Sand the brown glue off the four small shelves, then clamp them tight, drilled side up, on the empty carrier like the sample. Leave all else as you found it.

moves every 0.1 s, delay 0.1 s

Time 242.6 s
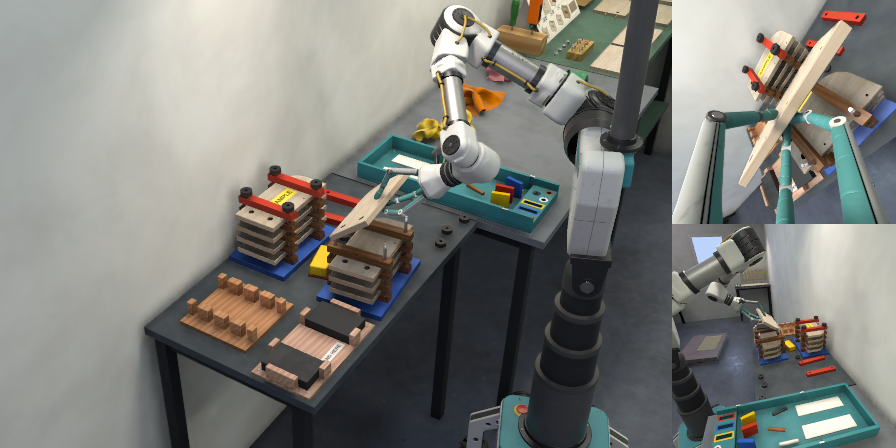C535 R530798700427559534553581475007t500485695i503507696m497507695e572709748

R504528497503500507500e484521476
R503523498504500507500
R504520497504500507500
R504516497503500506500
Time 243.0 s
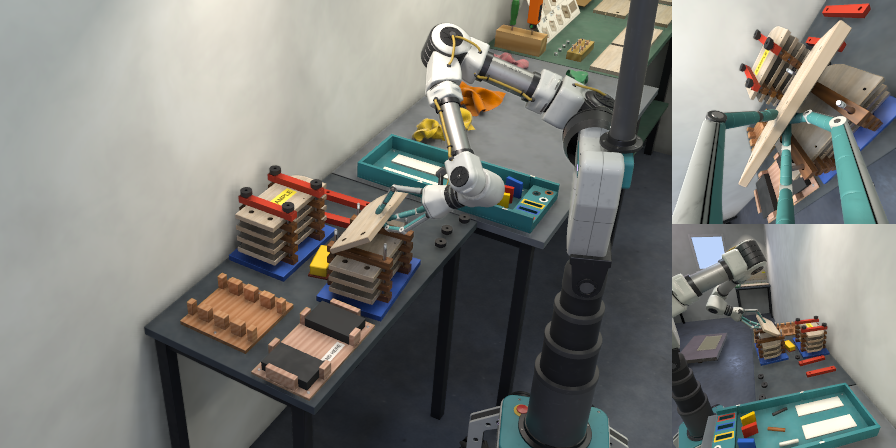C535 R531808699422551536546586478007t500485695i503507696m497507695e566716739

R504512497502500505500t500532487i464474475m536474476
R504509498t500528489i467476478m532476479
R503508498t500521493i476482486m524482486
R502509499t500507498i491494496m509494496
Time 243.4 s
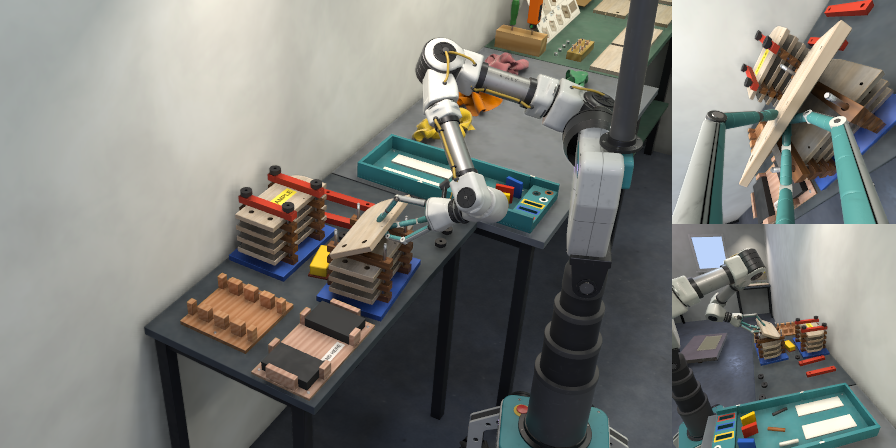C535 R532812699419546537542589480007t500485695i503507696m497507695e564721734

R501511499t500499500i500501500m500501500
R500512499t500498500i501500499m499500499
R501513499t500499500i499498499m501498499
R503512498i499498499m501498499
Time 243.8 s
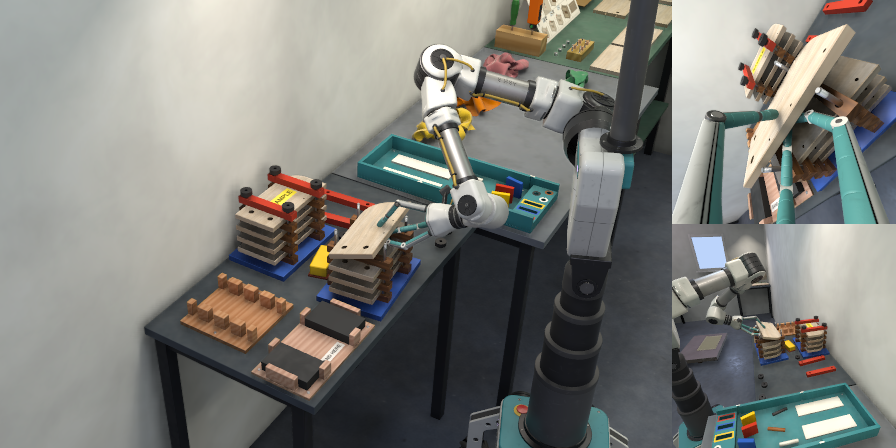C535 R532817699419546537541589480013t500483695i505509697m495509696e563725733

R505511497t500497500i502499499m498499499
R508509495t500489502i513503501m487503501
R511508494t500485504i519505502m481504502
R515506492t500490504i520505503m480504503e496510486
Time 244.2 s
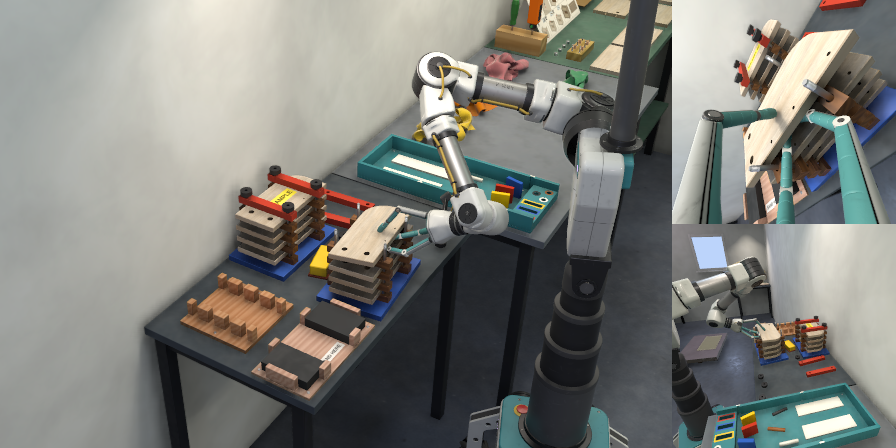C535 R533821698419546537542589480026t500476696i512512697m488512697e562729731

R518504490t500498502i515503502m485502502e496508484
R519502490t500503501i512502502m495501502e497505483
R517501491t500504500m503500501e498502483
R511499495i499499500m506499500e499499488
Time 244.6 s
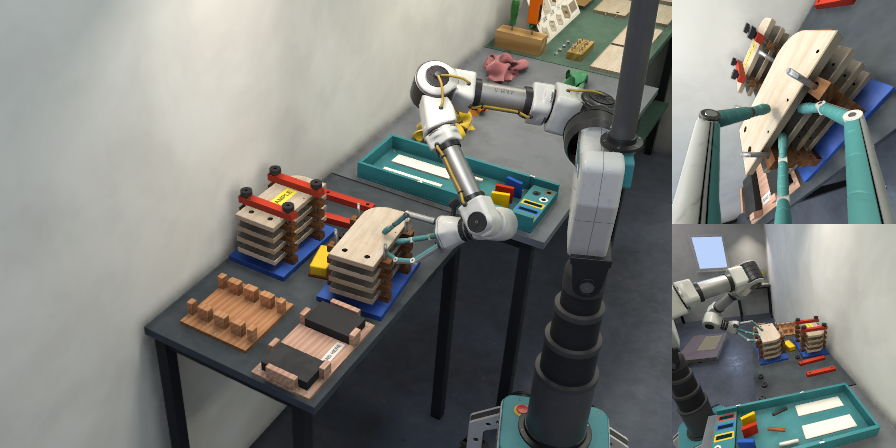C535 R539823695419546537542589480051t500471700i531515700m471515700e561731725

Ri493498500
Ri492498499
hold
hold
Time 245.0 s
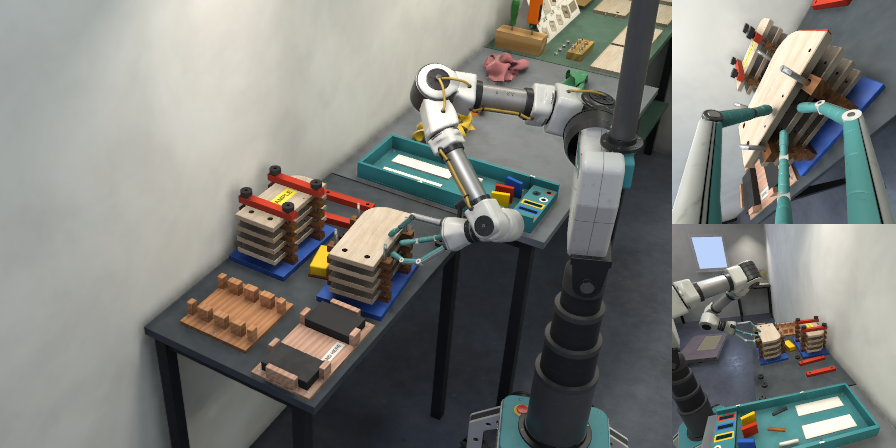C535 R541823695419546537542589480043t500473699i525514700m476514700e561731723

R506493495497501494500i499500500
R512485492494501486500
R515475491490501477500
R515468494486501471500
